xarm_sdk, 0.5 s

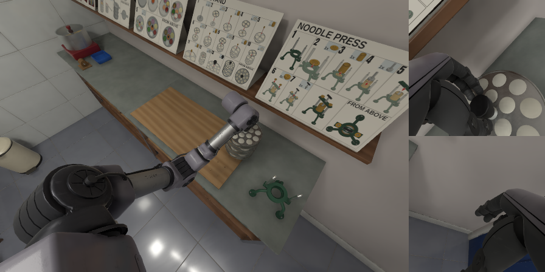R 523 -317 283, 0 -13 -99, 99 -11 1, 96, tips 15 -12 123, 26 105 124, 5 106 125, -16 106 122, -40 102 103. L 621 322 242, 0 -1 -100, -100 2 0, 39, tips 15 -20 124, 23 -74 126, 5 -74 125, -11 -40 66, -27 -37 59. Base. Head 56 57. Camera 199 58 850, 30 46 -84, 83 -55 0
right.set_servo_cartesian([522.7, -317.5, 283.1, 179.3, 7.2, 83.4])
right.set_gripper_position(850)
right.move_thumb(15.0, -12.1, 123.1)
right.move_index(25.9, 105.4, 124.4)
right.move_middle(5.0, 106.3, 125.3)
right.move_ring(-16.1, 106.2, 121.7)
right.move_little(-39.7, 102.0, 103.2)
left.set_servo_cartesian([621.5, 321.7, 241.9, 179.9, -0.5, -91.3])
left.set_gripper_position(342)
left.move_thumb(15.2, -20.1, 124.3)
left.move_index(22.9, -73.7, 125.5)
left.move_middle(5.0, -73.7, 125.1)
left.move_ring(-11.3, -39.9, 65.9)
left.move_little(-27.0, -37.4, 59.4)
base.move(0.0, 0.0, 0.0)
head.move(56.4, 56.8)

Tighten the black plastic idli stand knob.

right.set_servo_cartesian([522.9, -317.6, 283.2, 179.2, 7.2, 83.4])
right.move_thumb(15.0, -12.0, 123.1)
left.set_servo_cartesian([622.4, 320.7, 241.0, 179.7, 0.1, -27.1])
left.set_gripper_position(299)
left.move_thumb(15.2, -23.6, 124.3)
left.move_index(22.9, -70.2, 125.5)
left.move_middle(5.0, -70.7, 125.1)
left.move_ring(-11.3, -39.9, 66.2)
left.move_little(-27.0, -37.4, 59.5)
